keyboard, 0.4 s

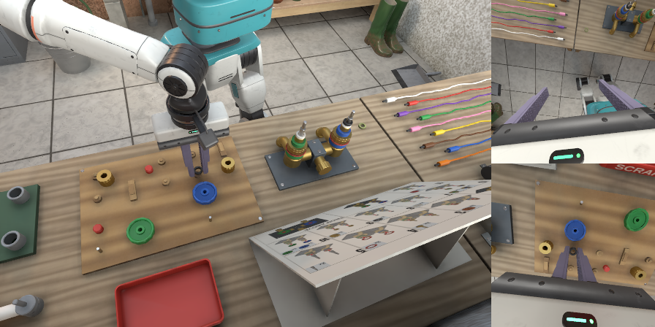R -75 539 346, 0 100 0, -95 0 -32, 19. L 321 251 745, 0 100 0, -82 0 -57, 128. Base. Camera 1429, 5 83 56, 100 -6 0

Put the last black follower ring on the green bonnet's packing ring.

R> d51 r59 w9 x18
